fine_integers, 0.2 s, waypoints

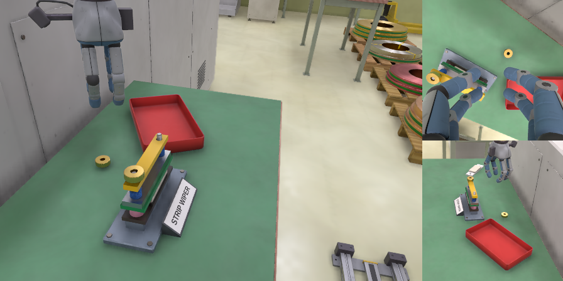R 837 -291 189, 1 1 -100, 53 -85 -1, 34, tips 19 -25 147, 18 25 147, -18 25 146, -18 -24 147. Base. Camera 578 185 433, 12 -83 -54, -98 -19 6
83747,-29128,18880,-30102,-8616,-151,3352,1868,-2480,14695,1842,2472,14675,-1842,2474,14642,-1842,-2443,14677,0,0,0

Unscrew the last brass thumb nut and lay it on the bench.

81900,-26843,18880,-31303,-1272,-63,3375,1867,-2503,14700,1842,2484,14699,-1842,2498,14675,-1842,-2476,14685,2,62,0
